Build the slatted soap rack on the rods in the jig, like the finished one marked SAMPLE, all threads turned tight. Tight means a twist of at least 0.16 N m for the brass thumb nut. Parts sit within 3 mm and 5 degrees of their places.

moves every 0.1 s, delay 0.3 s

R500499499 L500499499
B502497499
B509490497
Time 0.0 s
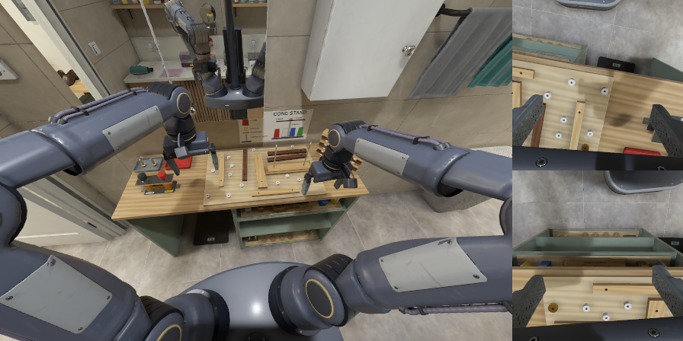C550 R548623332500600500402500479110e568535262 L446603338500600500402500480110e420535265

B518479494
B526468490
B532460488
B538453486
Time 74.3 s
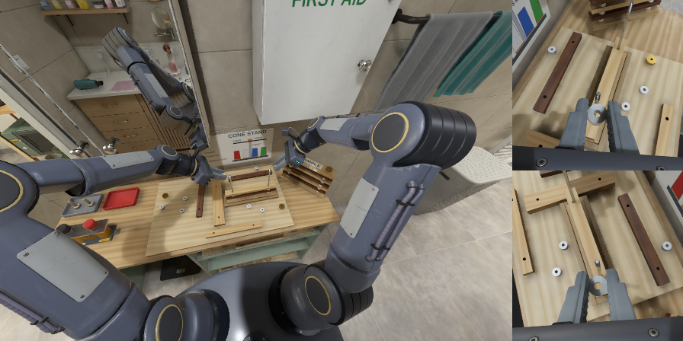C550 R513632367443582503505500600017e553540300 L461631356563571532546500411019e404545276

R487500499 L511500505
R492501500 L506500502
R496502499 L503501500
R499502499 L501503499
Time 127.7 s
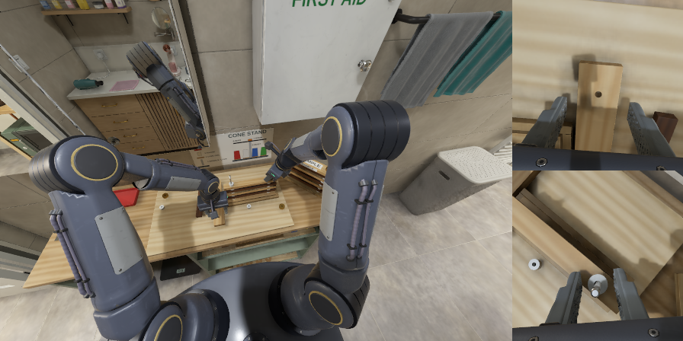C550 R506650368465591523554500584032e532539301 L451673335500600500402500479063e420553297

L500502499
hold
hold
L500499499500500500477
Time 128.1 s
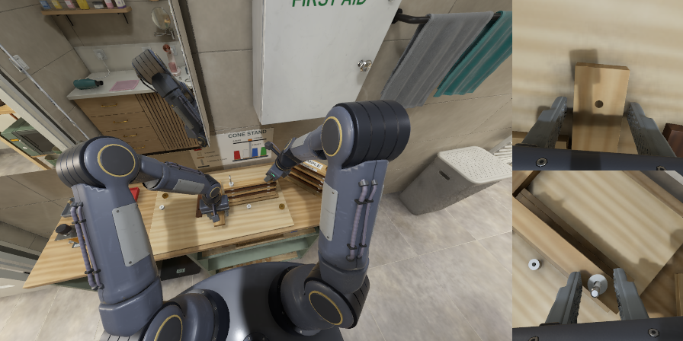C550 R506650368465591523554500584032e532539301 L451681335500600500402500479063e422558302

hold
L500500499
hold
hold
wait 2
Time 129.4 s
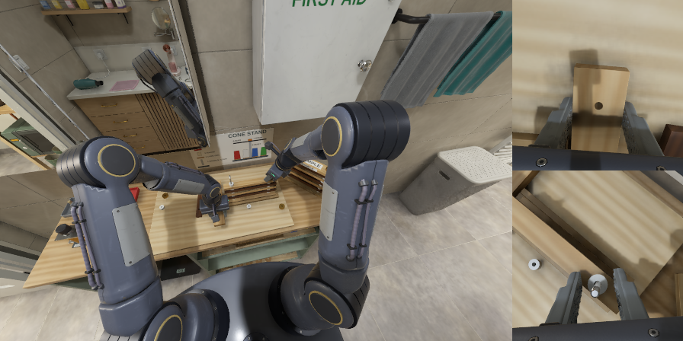C550 R506650368465591523554500584032e532539301 L451680335500600500402500479048e422557301

R500499499 L480489474500514500500
L475492469500518501500
L474494466500519501500
L475496467500519500500
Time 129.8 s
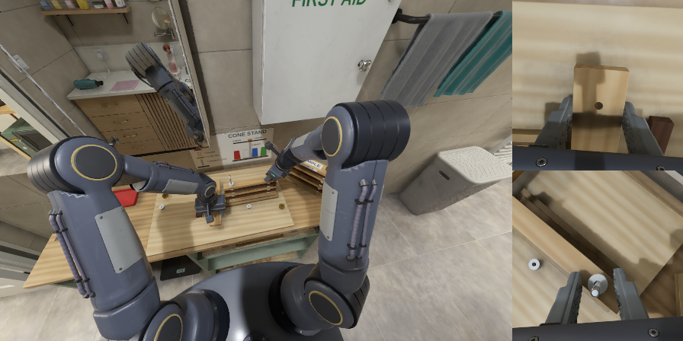C550 R506650368464591523554500584032e532539301 L448674332500600500401500487048e418552295

L477498469500519500500
L480499472500520500500
L486499476500519500500
L491498481500519500500e489498487
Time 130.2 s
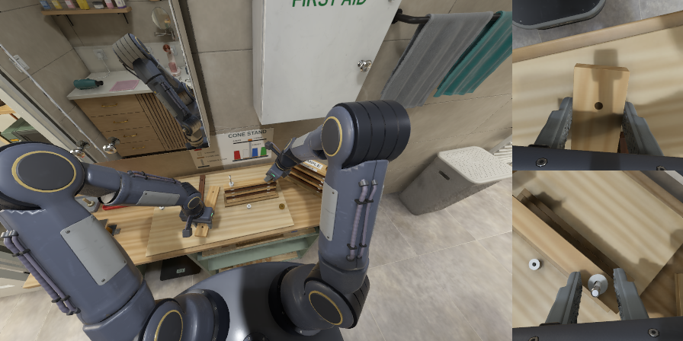C550 R506650368464591523554500584032e533539301 L436671317500600500401500516048e408547283

L498499486501519500500e492500492
L503499492501519500500
L508499498500519500500
L511499504500519500500
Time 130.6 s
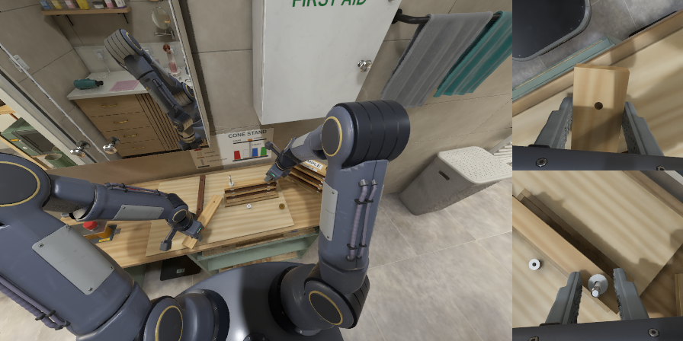C550 R506650368465591523554500584032e533539301 L431671309500600500408500540048e405546278

L513499508500519500500
L515499511501519500500
L517499514501519500500
L517499516501519500500
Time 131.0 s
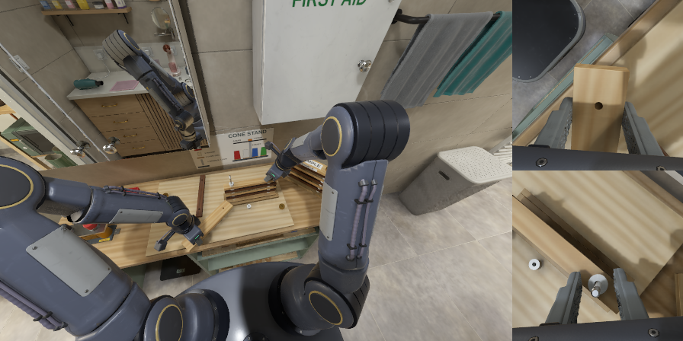C550 R506650368465591523554500584032e533539301 L434671308500600500425500566048e404547279

L518500517500519499500
L518500517500519499500
L518500517501518500500
L517501517501518500500
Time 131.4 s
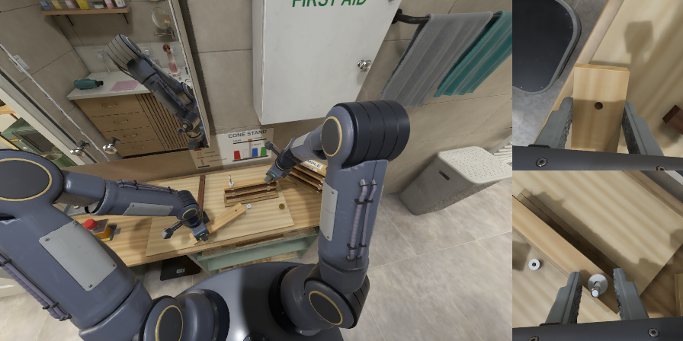C550 R506650368465591523554500584032e533539301 L441671314500600500447500585048e405550286

L515502514500515500500
L511503511500511499500
L506504506501506499500
L502505502501503499500
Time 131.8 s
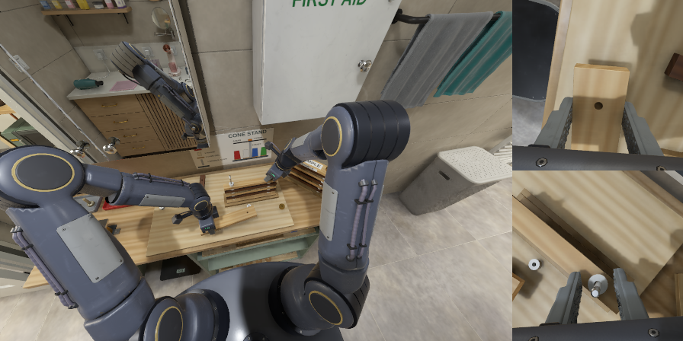C550 R506650368465591523554500584032e533539301 L447672321500600500468500595048e406554291

L501503500
L500501499500500500500
L500500499
hold
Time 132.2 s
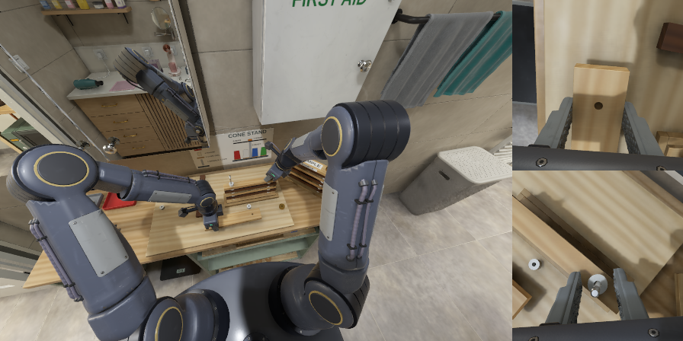C550 R506650368465591523554500584032e533539301 L450674324500600500479500598048e407557295

hold
hold
R503497497 L501506499
R507494495 L501513499
R516489489501499501500 L501515499
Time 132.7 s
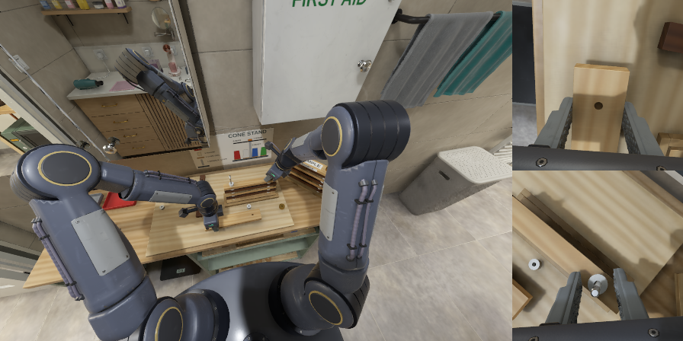C550 R506650368465591523554500584032e533539301 L450674324500600500478500598048e408557295

R525483484501497501500 L500513499500500500510
R530482481502492503500 L500507499500500500506
R528484482503487505500 L500502499
R528486483503485507500 L500500500
